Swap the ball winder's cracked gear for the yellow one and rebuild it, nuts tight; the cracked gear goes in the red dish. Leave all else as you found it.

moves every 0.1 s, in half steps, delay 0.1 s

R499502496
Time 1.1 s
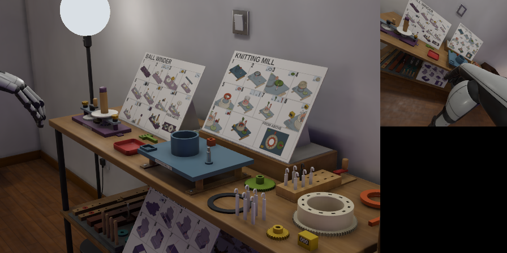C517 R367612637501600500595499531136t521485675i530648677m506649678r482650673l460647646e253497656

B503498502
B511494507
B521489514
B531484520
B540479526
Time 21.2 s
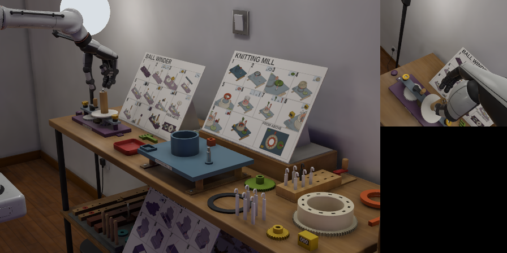C517 R412613767499600502568499573045t521533677i533599678m509599678r486557594l469555585e325545660

R510504485
R503502495
hold
hold
R499514498t500505500i500496500m500496500
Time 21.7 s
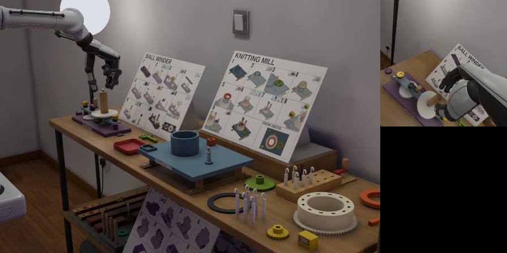C517 R413613765499600500570500572045t521533677i533599678m509599678r486557594l469555585e325545660

R499530498i500498500m500498500
R499538498t501512498i500494499m500495499r500501497l501500497
R499532498499500498500t500501500i500499500m500499500r499500500l501500500
R499520498t500508498i500495499m500495499r500500498l501500498
Rt499496501i500500501m500500501r500500502l500500501
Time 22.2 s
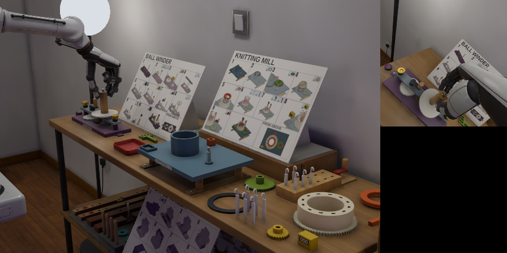C517 R414621765500600500570500572032t522541676i533594678m509594677r486557593l470555584e326545661

Rl500500501
Rt499498501i500500501m500499501
Rt500504500i500494500m500495500
Rm500494500
Rt500505500i500493500m500494500
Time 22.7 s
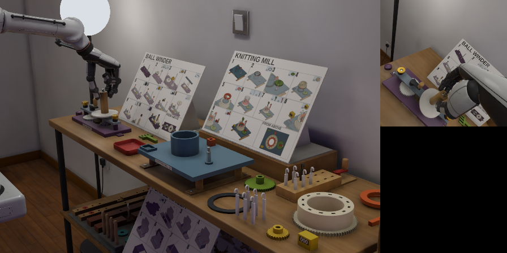C517 R414621765500600500570500572025t521543676i533590678m509590678r486557594l470555585e326545661

Rt500504500i500494500m500494500
Rt500500499i500498500m500499500
Rt501510497i499495498m500495497r500500498l501500498
Rt502521493i499491496m499491495r500500496l501500496
Rt503528491i498488495m499488494r500500496
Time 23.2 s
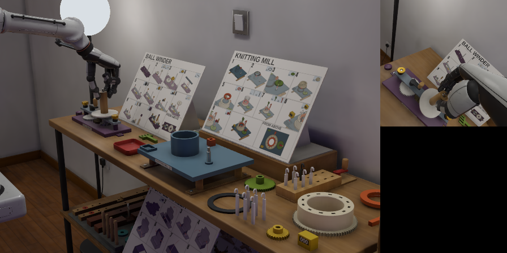C517 R414621765500600500570500572021t522544676i533586678m509587678r486557592l470555583e326545661

Rr500500496l501501496
Ri498488496r500500496l501501496
Rt502525492i498487496m500488495r500500496
Rr500501496l500501497
R499496498r500501496l500501497
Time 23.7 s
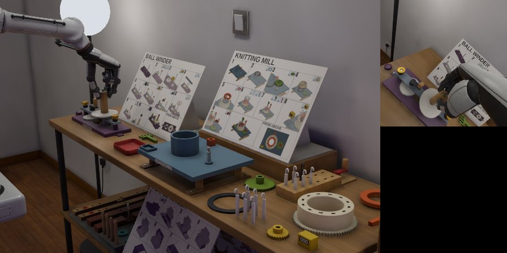C517 R414621765500600500570500572019t522546676i534586678m509587677r486557586l470557577e326545661

R499490498
R499480498m499488495r499501496l500501497
R499460498
R499440498
R499428498r500502498l500501498
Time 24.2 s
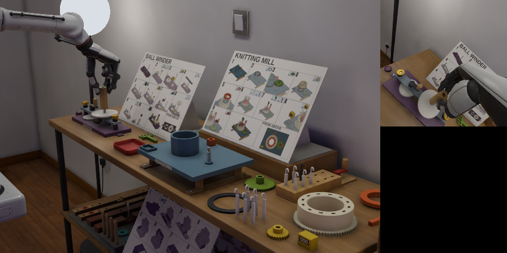C517 R414613765500600500570500572019t522546676i534586678m509587677r486558581l469558573e325545660

R499430498
R501430498
R499434496
R499452490
R498472480
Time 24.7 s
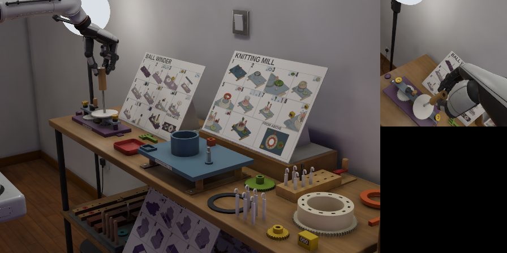C517 R413596764501600500570500572019t522546676i534586678m509587677r486560579l469559572e325545660

R499488452
R497498426
R499516409
R503536403
R509562416
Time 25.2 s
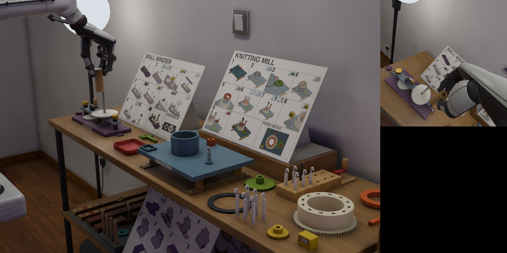C517 R413598745501600501570499572019t522546676i534586678m509587677r486560579l469559572e314545651

R515582431
R518590441
R517590443
R517590443
R517588443
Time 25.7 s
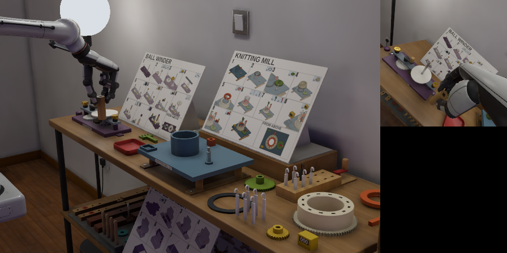C517 R418623727500600500570500572019t522546676i534586678m509587677r486560579l469559572e309546650

R515576452
R510560464
R505542480
R500526494
R500510500
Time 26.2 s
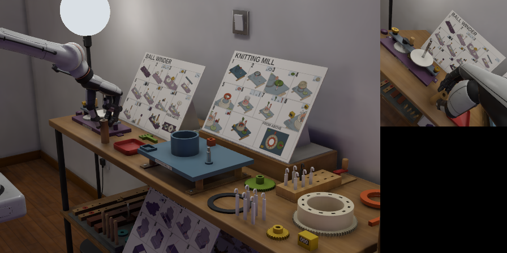C517 R421638719500600500570500571019t522546676i534586678m509586677r486560579l469559572e310546653

hold
hold
R500500500
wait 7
Rt502524492m500490496r499501500
Rt501512497i499494498m500495498r500501500
Rt500499500i500501500m499500500r500499500
Rm500501500r500499500
Rt500499500i500502500m500502500
Rt500499500i500502500m500502500r501500500l499500500
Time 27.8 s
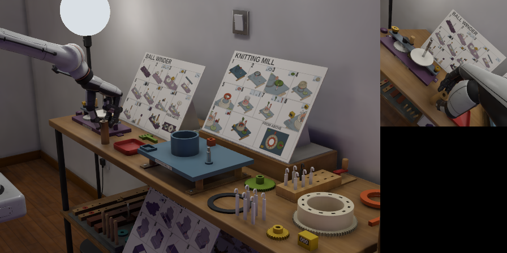C517 R421638719500600500570500571024t522543676i534588678m509589678r486560580l469559572e310546653

Rt500497500i500503500m500503500
Rt500494500i500506500m500506500r500499503l500499502
Rm500505500r499498508l502497507
Rt500498500r499498507l501498505
Rl501498508
R499494498t500495500i499506500m500506500r500500503
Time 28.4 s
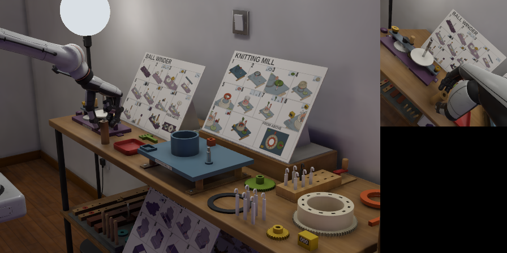C517 R421638719500600500570500571035t521538676i534594678m509595678r486557587l469557578e310546653

R499488498t500489500i499511500m500511500r500500503l501499506
R500478500t500484500i500516500m500516500r500500503l501500503
R500470500t500482500i500517500m500517500r500500503l501500502
R499474504t500482500i500518500m500518500r500500503
R497482511t500482500i500518500m500518500r500500503
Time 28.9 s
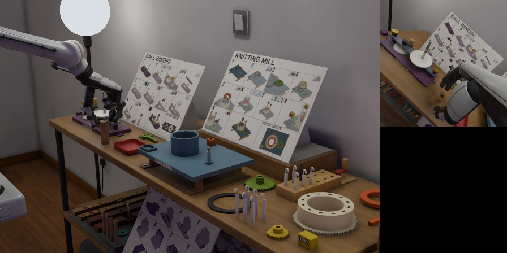C517 R421633719501600500570500571073t521520676i534613678m509614678r486557591l470555584e308546652

R496492522501502502500t500482500i500518500m500518500
R495496535501504502500t500485500i500514500m500514500
R493500548500506500500t500491500m500508500
R492498559499506498500
R489500563500506500500
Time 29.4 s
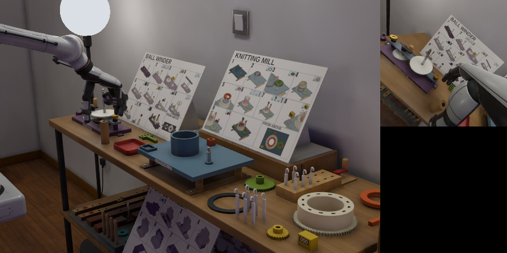C517 R419631729500600499573501569118t521497676i534636678m509636678r486557593l470555584e312546652

R490500565502508499500
R490498565502508499500
R490498565502506499500
R490498565502506499500
R490498565502508499500
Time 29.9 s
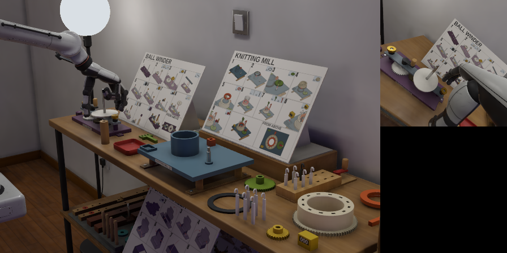C517 R416631747500600499577501564118t521497676i534636678m509636678r486557594l470555584e320545655

R489498563502508499500
R491500557502506499500
R492502546502504499500
R493506533502502499500
R495510520502502499500
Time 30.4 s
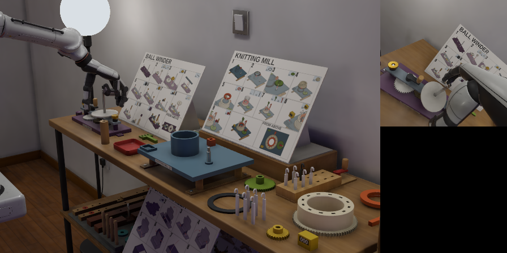C517 R414632763499600499581501559118t521497676i534636678m509636678r486557594l470555584e327545662

R498514509
R501512502
hold
hold
R499500496t500501500
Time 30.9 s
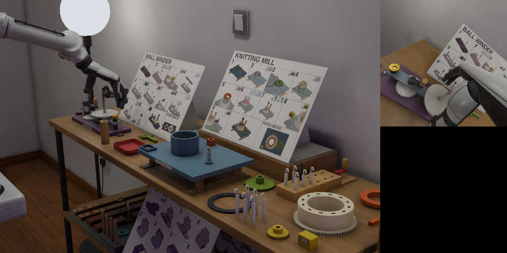C517 R414634765500600500581500558118t521497676i534636678m509636678r486557594l470555584e327545663

R499508496t500503500m500499500
R497516497t500509501i500497500m500496500r500500498l500500499
R499522496t500502500i500499500m500499500r500500501l500500501
R499520498t500508501i500496501m500496500r500500499l500500499
R499512498t500497500i500499500m500501500r500500501l500500501
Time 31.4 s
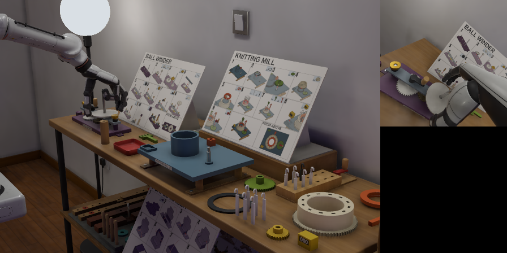C517 R413638765500600500581500558111t521502677i534635678m509634678r486557593l470555584e328545664

Rm501500500
Rm500501500
Rt500500499i500499500m500497500
Rt500503500i500496500m500495500
Rm500495500
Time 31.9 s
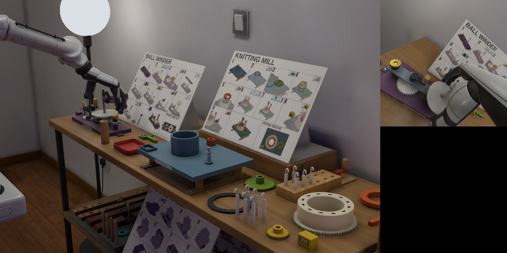C517 R413639765500600500581500558110t521501677i534633678m509632678r486557594l469555585e328545664

Rt500505500i500496500m500495500
Ri500496500m500495500
Ri500496500m500495500
Rt500499500i500496500m500501500
Rt500504500i500499500m500498500l501500499
Rt500512500i500497500m500495499r500500497l501501497
Rt501519500i499493500m500490499r500500496l501501496
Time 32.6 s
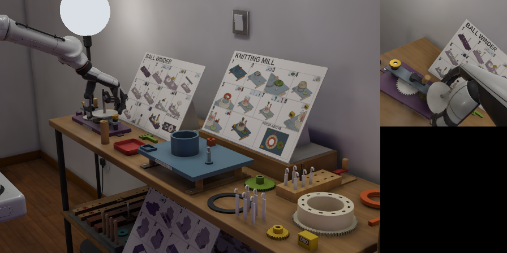C517 R413639765500600500581500558100t521506677i534627678m509627678r486557594l470555584e328545664

Rt501519500i499492500r500500496
Rt501520500i499490500m500488499r500500496l501501496
Rr500500496
Rr500500496l501501497
Rr500501496l500501497
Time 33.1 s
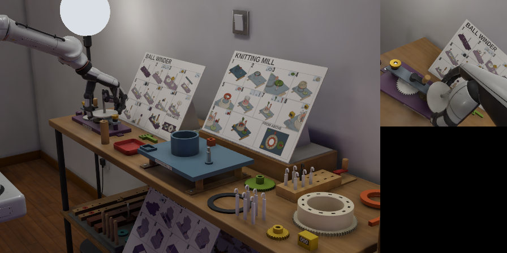C517 R413639765500600500581500558097t522507677i533626678m509626678r486557587l470557578e328545664

hold
R499490498r499501496l500501497
R499478498
R499452498r499501497l500501497
R499432496
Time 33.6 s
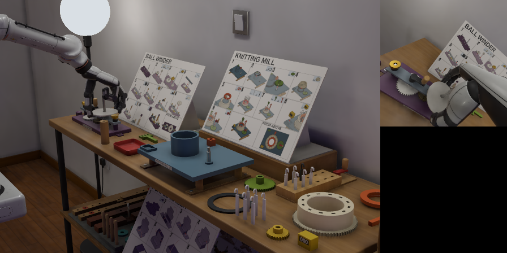C517 R413636765500600500581500558097t522507677i533626678m509626678r486558582l469559574e327545663

R499420496r500502498l500501498
R499418498
R499416498
R499424498
R499446502
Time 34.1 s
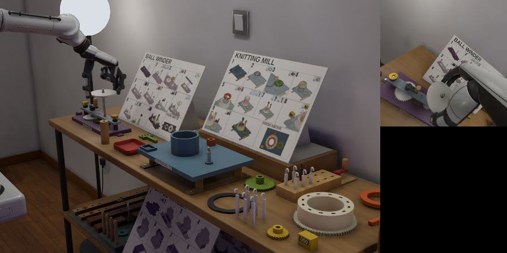C517 R413615765500600500581500558097t522507677i533626678m509626678r486560580l469560572e325545660

R500472515500498500500
R503490541500496500500
R504498565500494500500
R506502586500492500500
R506502598500492500500
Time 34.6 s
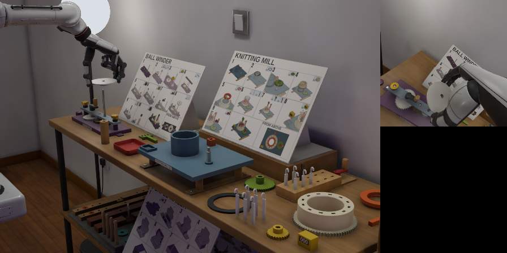C517 R414609776500600500579500561097t522507677i533626678m509626678r486560580l469560572e332546669

R505504603502492499500
R505504603502492499500
R506502600502492499500t499520499r499501499
R507502602504492499500
R506504600504492499500
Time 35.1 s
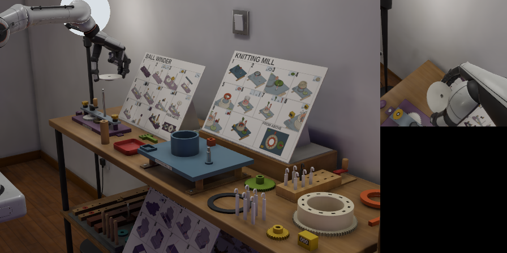C517 R415611804499600498574502567097t521507677i533626678m509626678r486560579l469560572e343554692

R505510596504492499500
R503528576504492499500
R504550551
R503574524
R502592508
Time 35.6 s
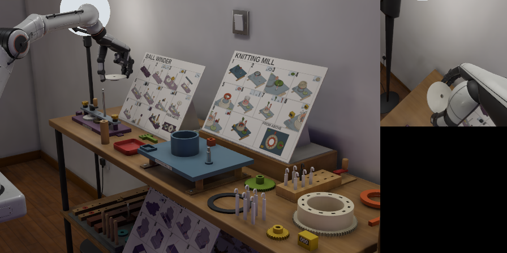C517 R416620825500600498570501571097t520507677i533626678m509626678r485561579l469560572e349564707

R499600498
R501600496t502520500r500501500
R499590496
R499574496
R499548496502498499500
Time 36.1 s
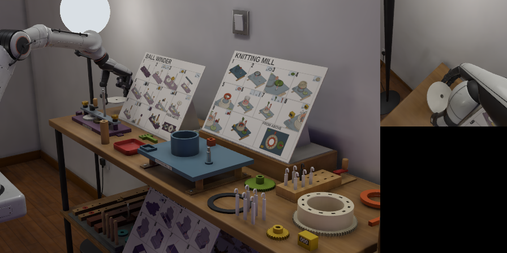C517 R416646826500600499570501571097t521507677i533626678m509626678r486561579l469560572e350565708

R501526496
hold
R499502496
hold
hold
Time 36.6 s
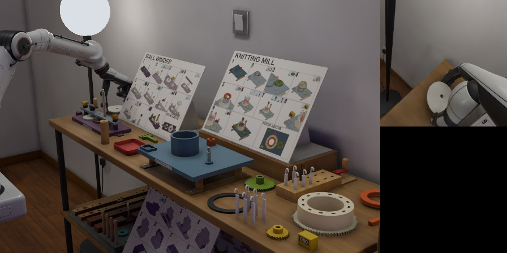C517 R416652826500600500569500572097t521507677i533626678m509626678r486561579l469560572e350565708

Rt500515500i500493500m500492499
Rt500505500i500498500m500497500
Rt500499500i500501500m500501500
Rt500499500i500501500
Rt500499500i500502500m500502500
Rt500498500i500503500m500503500
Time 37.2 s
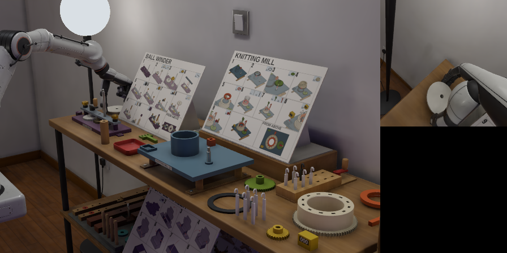C517 R416652826500600500569500572101t521505677i534627678m509627678r486561579l469560572e350565708

Rt500495500i500506500m500506500r500499502l500499502
Rt500494500m500506500l501496504
Rt500496500r500497508l500498504
Rm500501500r500498505l501498507
R499496498t500504500i500496500m500497500r500498511l501499509
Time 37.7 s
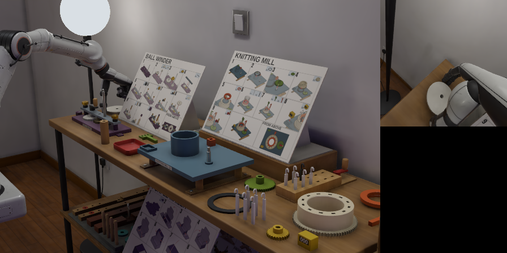C517 R416652826500600500569500572113t521499677i534633678m509634678r486558586l469557577e350565708

R499486498t500510500i500491500m500491500
R499474498t500513500i500487500m500488500l501499504
R499454498t500512500i500487500m500488500
R499440496t500511500i500487500m500488500
R498430492t500510500i500488500m500488500
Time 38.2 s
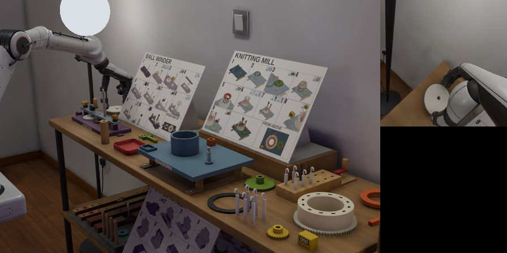C517 R416643826500600500569500572082t521514677i534616678m509618678r486557594l470555585e350564707

R494432485t500510500i500488500m500488500
R484446473t500510500i500488500m500488500
R476464459t500509500i500488500m500488500
R467480445500498500500t500509500i500489500m500488500
R460490434500496500500t500510500i500495500m500495500
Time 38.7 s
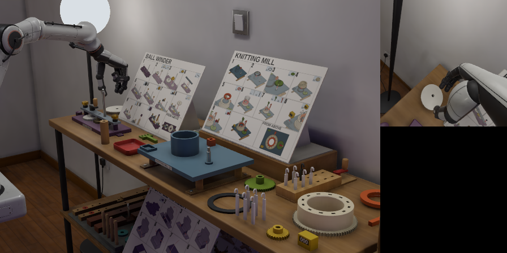C517 R411631817500600500569499572048t521529677i534597678m509599678r486557594l470555585e344556698

R457496431t500510500i500497500m500495500
R457498429499496502500t501514497i499492498m500492497r500500498l500500498
R459498429t500499500i500499500m500498500r500500501l501500500
R459498431499496502500t500502500i500499500m500499500r500500501
R465498437498492501500t501513497i499495499m499495499r500500498l501501498
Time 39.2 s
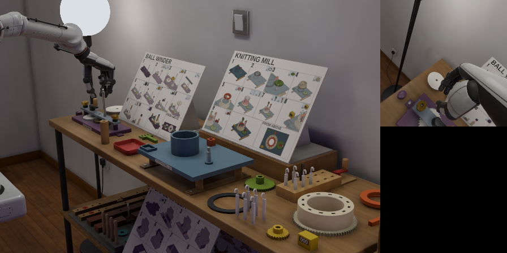C517 R400631799500600501566499575033t522538676i533592678m509593677r486557594l470555584e334548679

R474500447498488501500t500500501i500502501m500501501r500500501l500500501
R486500460499484502500m500502501r500500501l500500501
R498498471499480502500t499491502i501505501r500500502
R505498480499480502500
R504498484499484502500
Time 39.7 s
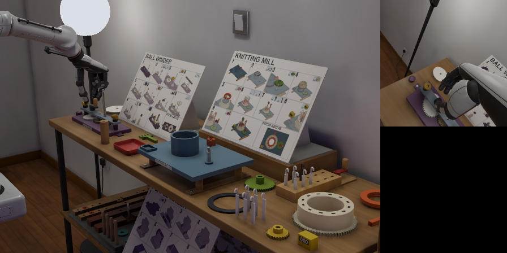C517 R397631789500600501554499584033t521539677i534594678m509594678r486557594l470555585e331546670

R503504489498490501500
R502508493500494500500
hold
hold
hold
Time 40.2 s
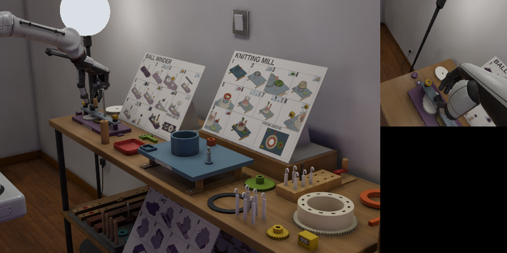C517 R397632787500600500549500587033t521539676i534594678m509594678r486557594l470555585e331546670

R499512498500498500500m500499500
R499524498t501509498i499496499m500495498r500500498l500500498
R499530498t500502500i500498500m500497500r500500499l500500499
R499524498t500506499i500497499m500497499
R499514498t501516496i499492498m500493498r500501497l501501497
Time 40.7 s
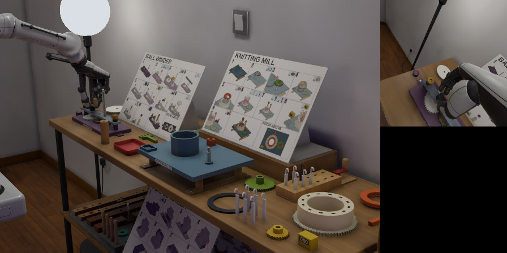C517 R397638787500600500548500588026t522543676i533591678m509590677r486557593l470555584e332546671

R499502498t500499500i500501500m500499500r500500501l501500501
R499498498t501507498i500497500m500496499r500500499l500500499
Rt501515495i499495499m499494498r500500496l500501497
Rt503529489i498485495m499486494r500500496l501501496
Rt504534486i498484495m499485494r500500496l501501496
